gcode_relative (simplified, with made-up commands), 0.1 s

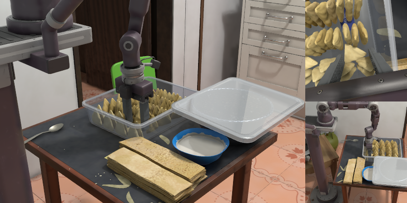R 432 72 40, 7 0 -100, 4 -100 0, 56. Camera -288 -702 585, 65 64 -41, 70 -72 -1

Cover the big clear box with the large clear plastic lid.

G91 G1 X-0.9 Y-2.2 Z18.6 A-0.2 B-0.3 C0.5 S56.2
